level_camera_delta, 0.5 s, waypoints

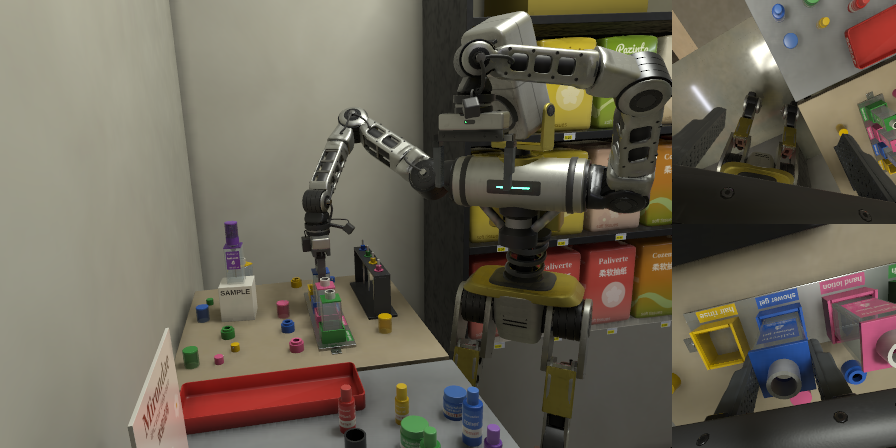R -64 471 1296, 0 100 0, 16 0 -99, 45. L 236 159 891, 0 100 0, -86 0 51, 110. Base. Camera 1395, -1 24 97, 100 5 0

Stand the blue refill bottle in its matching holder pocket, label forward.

R500509500500500500494 L500500500 B500500500
